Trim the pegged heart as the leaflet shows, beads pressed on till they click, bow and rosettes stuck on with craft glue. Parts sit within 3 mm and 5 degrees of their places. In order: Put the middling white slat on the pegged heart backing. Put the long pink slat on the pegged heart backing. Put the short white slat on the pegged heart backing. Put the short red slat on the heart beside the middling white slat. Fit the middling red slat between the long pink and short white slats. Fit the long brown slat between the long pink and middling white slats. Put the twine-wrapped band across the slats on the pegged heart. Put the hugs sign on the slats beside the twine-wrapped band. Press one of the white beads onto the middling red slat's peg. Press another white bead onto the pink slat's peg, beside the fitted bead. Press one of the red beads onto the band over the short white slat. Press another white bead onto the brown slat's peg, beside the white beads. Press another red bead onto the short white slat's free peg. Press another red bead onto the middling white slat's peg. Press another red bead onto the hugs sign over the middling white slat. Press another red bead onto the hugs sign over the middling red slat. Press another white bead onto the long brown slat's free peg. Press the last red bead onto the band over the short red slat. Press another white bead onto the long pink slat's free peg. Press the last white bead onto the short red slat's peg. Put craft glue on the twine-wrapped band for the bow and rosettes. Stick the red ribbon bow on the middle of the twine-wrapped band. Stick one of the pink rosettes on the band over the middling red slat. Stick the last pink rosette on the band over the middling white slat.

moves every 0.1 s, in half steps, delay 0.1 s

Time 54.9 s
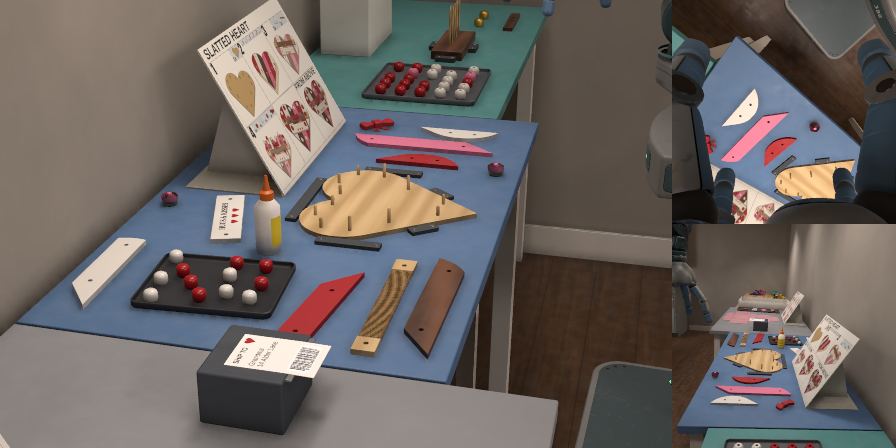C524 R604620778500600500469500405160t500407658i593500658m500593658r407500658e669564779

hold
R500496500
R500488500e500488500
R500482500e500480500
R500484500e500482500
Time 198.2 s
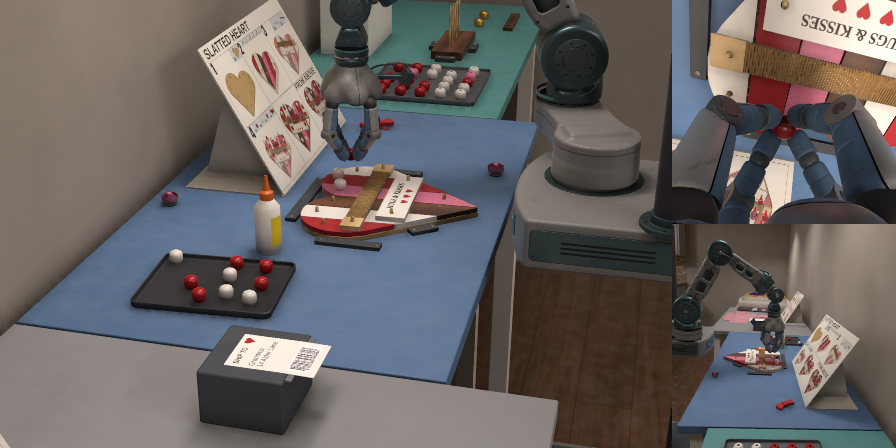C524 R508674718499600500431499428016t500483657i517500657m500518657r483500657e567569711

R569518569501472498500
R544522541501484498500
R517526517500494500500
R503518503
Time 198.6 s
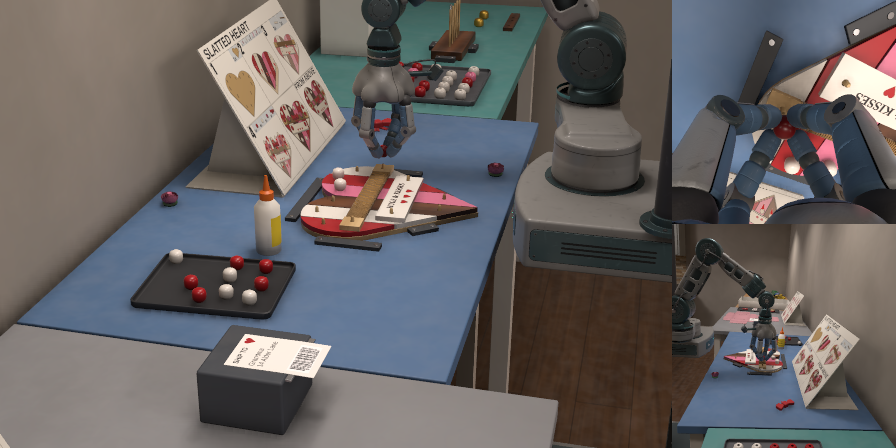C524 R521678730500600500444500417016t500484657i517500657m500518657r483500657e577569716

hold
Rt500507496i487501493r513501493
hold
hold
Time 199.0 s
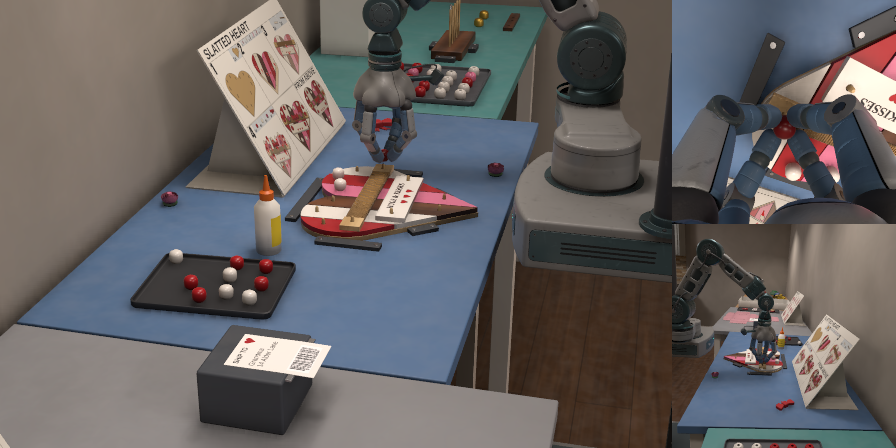C524 R521679730500600500444500417016t500483657i517500657m500518657r483500657e576570716

R498502499t500507497i487501494r513501494
R498504499i487501494r513501494
R498508499i487501494r513501494
R500510500i487501494r513501494
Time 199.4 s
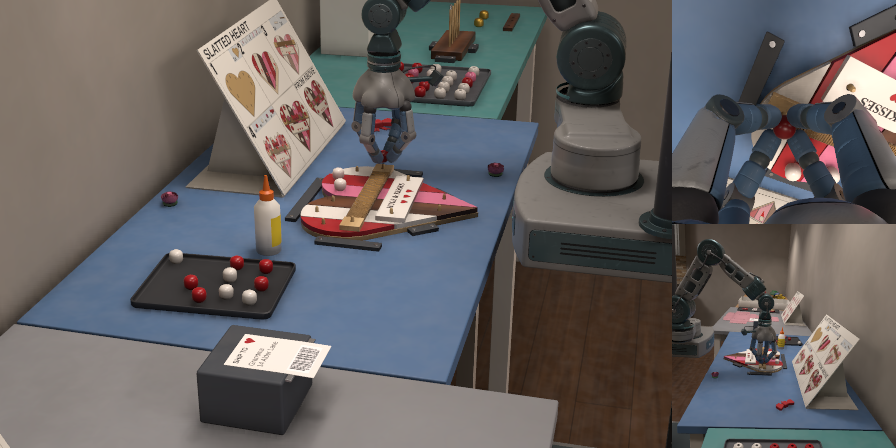C524 R520680730500600500444500417016t500483657i517500657m500518657r483500657e576570716

R500510500i487501494r513501494
R500508500i487501494r513501494
R500506500i487501493r513501493
Ri487501493r513501493
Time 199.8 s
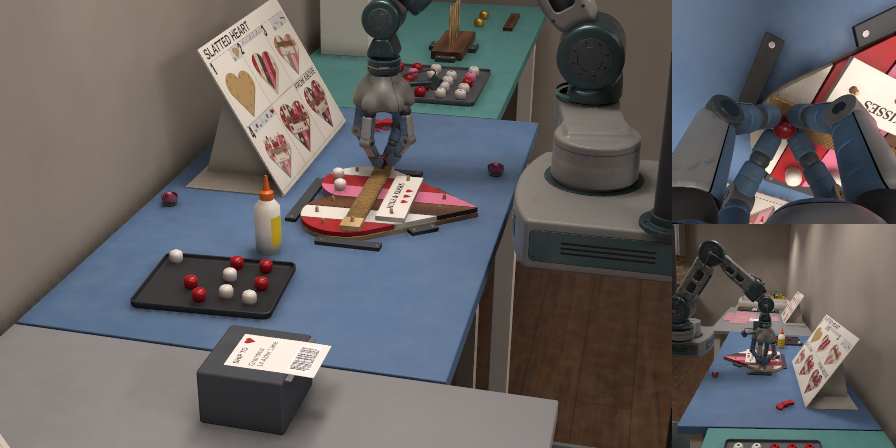C524 R520682730500600500444500417016t500483657i517500657m500518657r483500657e574570717

Ri487501493r513501493
Ri487501494r513501494
Ri487501494r513501494
Rt500509496i485501492m500485492r515501492
R502506501t500510495i482501490m500482490r518501490
R502514501t500511495i482501490r519501490
R500516500i482501490m500482490r518501490
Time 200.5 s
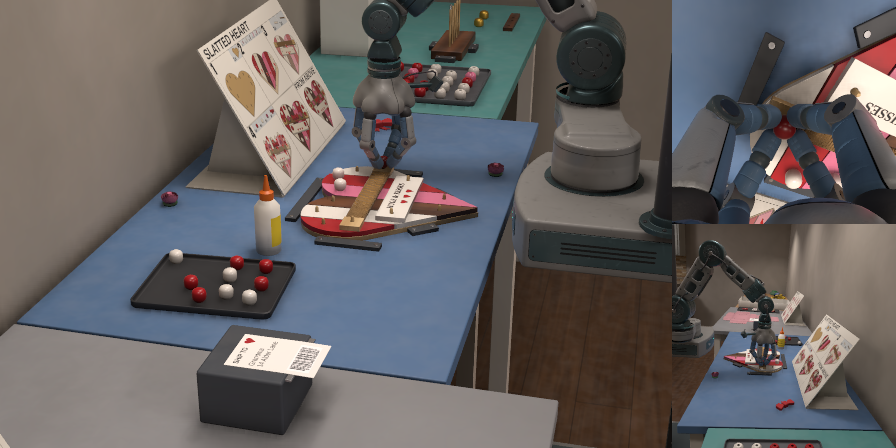C524 R521683730500600500444500417015t500483657i517500657m500518656r483500657e574571717

R500514500i482501490r518501490
R500516500
hold
Rt500512494m500483491
hold
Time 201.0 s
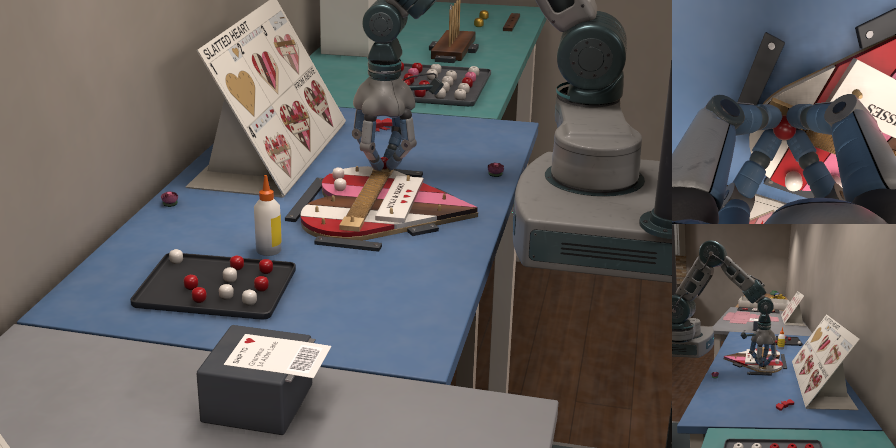C524 R521684730499600500444500417015t500484657i517500657m500518656r483500656e573571717

hold
R500504500
R500498500t500509496i486500493m500487494r513500493
R500498500t500503499i495500498m500495498r505500498
R500498500t500499500i501500500m500501500r499500500
Rt500497500i503500500m500503500r497500500
Rt500495499i504500499m500504499r496500499
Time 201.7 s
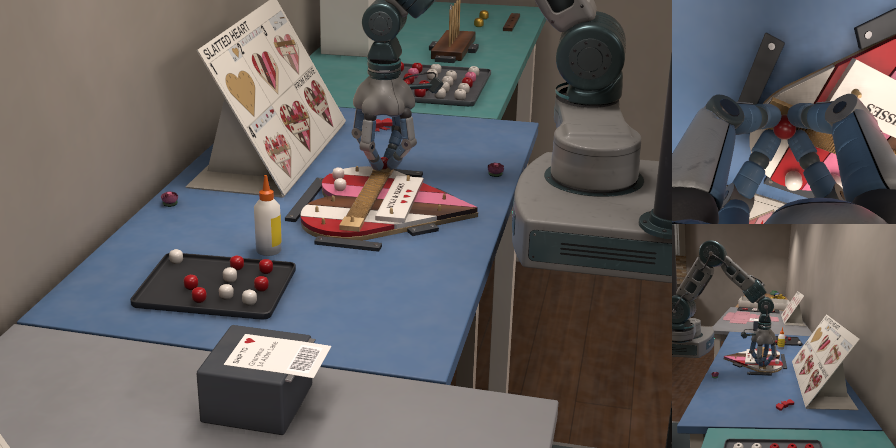C524 R521683730500600500444500417018t500482657i519500657m500519657r481500657e574571717

hold
Rt500497500i503500500m500502500r497500500
Rt500498501
R500498500t500498501i502500501m500501501r498500501
R500486500i502500501m500501501r498500501
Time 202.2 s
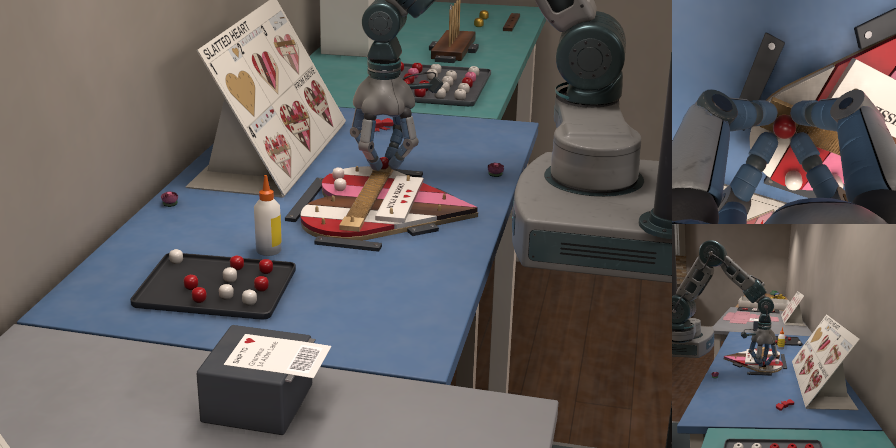C524 R521683730500600500444500417026t500477657i522500657m500523656r478500656e574571717

R495474496t500494501i507500501m500506501r493500501
R471468482500502500500t500494500
R441470464501504498500i505500500m500505500
R409476447501508498500
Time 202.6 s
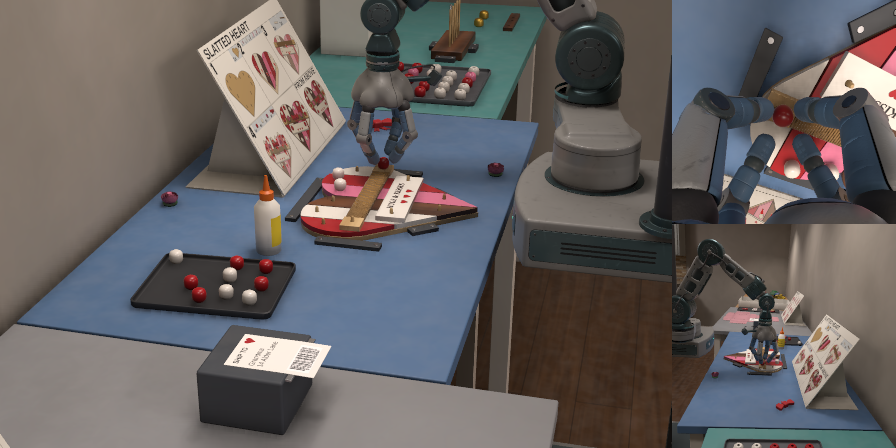C524 R519679729499600500443500418036t500472658i528500658m500527658r473500658e574570716

R392484435500510500500
R384488430500510500500
R385488426500510500500
R387490422500512500500
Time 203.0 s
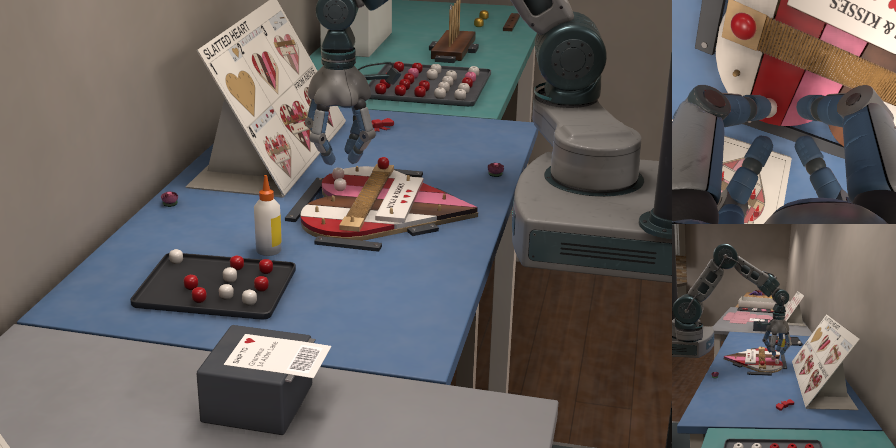C524 R497674716500600500438500421040t500470657i529500657m500529657r471500658e559573711

R391492418499512502500e417534460
R395496413501512503500e417542454
R402500407501510503500
R406504400499510502500
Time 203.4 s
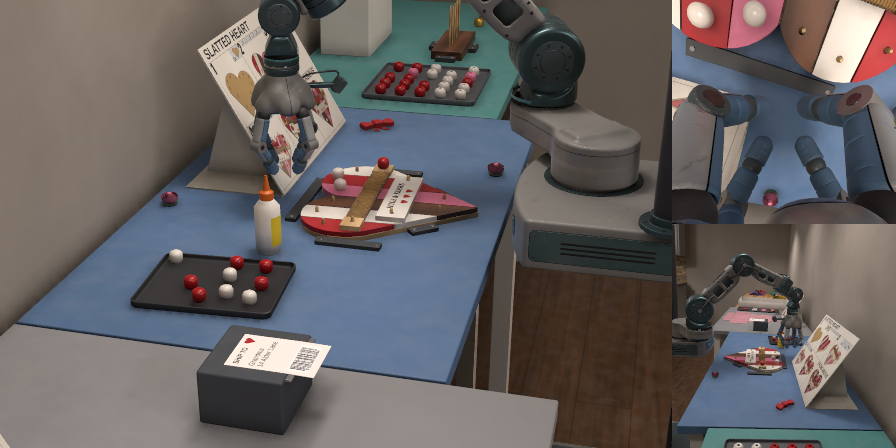C524 R474673699501600500432500427040t500470657i529500657m500529657r471500658e541580703

R412508396499512502500
R418510392499512502500
R425512386501510503500
R428516385501510503500
